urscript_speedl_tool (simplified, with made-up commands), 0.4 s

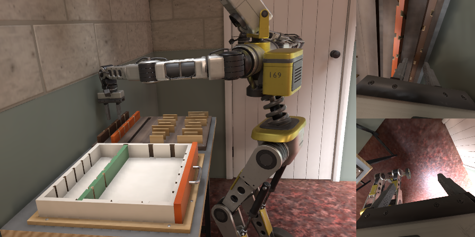R 354 245 1717, 0 100 0, 58 0 82, 110. L -322 392 1342, 1 100 0, -99 1 16, 40. Base. Camera 455, -2 30 95, 100 6 0

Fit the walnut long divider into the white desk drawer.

right: speedl(in_tool([0.000, 0.000, 0.000, 0.00, 0.00, 0.00]), a=5)
right: rq_move(0)
left: speedl(in_tool([-0.016, 0.003, 0.010, 0.00, 0.00, 0.00]), a=5)
left: rq_move(161)
set_base([0.000, 0.000, 0.000])
